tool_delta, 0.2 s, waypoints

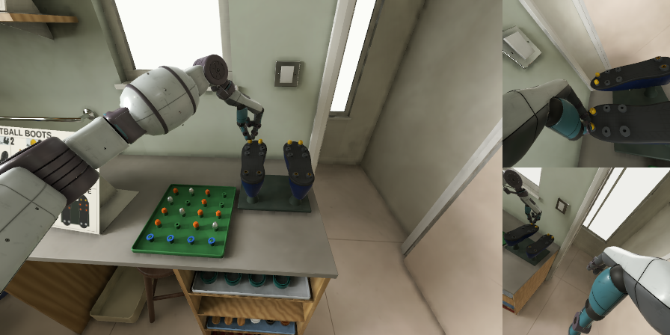R 449 45 202, 0 100 0, 5 0 100, 119, tips 21 -14 152, 30 130 154, 6 130 155. L -4 328 659, 1 100 1, -90 1 -43, 0, tips 20 -49 153, 25 -67 155, 9 -54 87. Base. Head 3 36. Camera 514, 0 59 81, 100 0 0

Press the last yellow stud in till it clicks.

R500501500t500500500i500500500 L501502486500500500515t502516500i498483500m500499505 B500500500
